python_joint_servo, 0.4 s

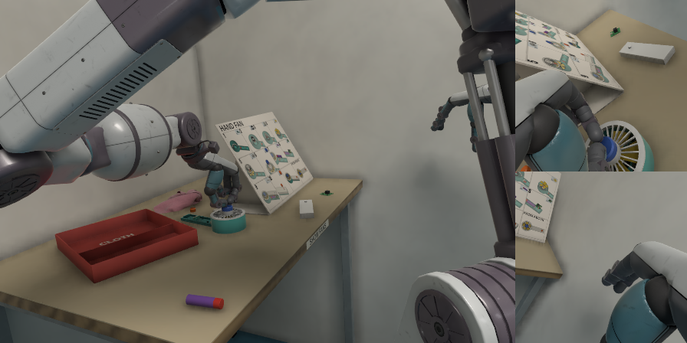R joints -4 32 23 134 43 -60 -2, 510 -396 180, 34 5 -94, 93 15 34, 119, tips 21 -14 152, 30 130 154, 6 130 154. L joints 26 59 -30 116 61 -52 -10, 553 271 56, 1 -1 -100, -71 70 -1, 0, tips 24 -46 131, 28 -69 132, 9 -54 91. Torso joints 525. Base. Camera -432 378 358, 96 -20 -21, -22 -97 -8
right.servo_j([-0.078, 0.556, 0.407, 2.332, 0.750, -1.047, -0.030])
right.gripper.move(0.119)
right.move_thumb(0.021, -0.014, 0.152)
right.move_index(0.030, 0.130, 0.154)
right.move_middle(0.006, 0.130, 0.154)
left.servo_j([0.462, 1.027, -0.519, 2.020, 1.064, -0.905, -0.172])
left.gripper.move(0.000)
left.move_thumb(0.024, -0.046, 0.131)
left.move_index(0.028, -0.069, 0.132)
left.move_middle(0.009, -0.054, 0.091)
torso.move(0.525)
base.move(0.000, 0.000, 0.000)

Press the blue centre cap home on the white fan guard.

right.servo_j([-0.070, 0.559, 0.407, 2.335, 0.748, -1.052, -0.025])
right.move_middle(0.006, 0.130, 0.155)
left.servo_j([0.456, 1.021, -0.526, 2.007, 1.055, -0.895, -0.183])
left.move_thumb(0.025, -0.053, 0.129)
left.move_index(0.028, -0.065, 0.132)
left.move_middle(0.009, -0.054, 0.085)
torso.move(0.523)
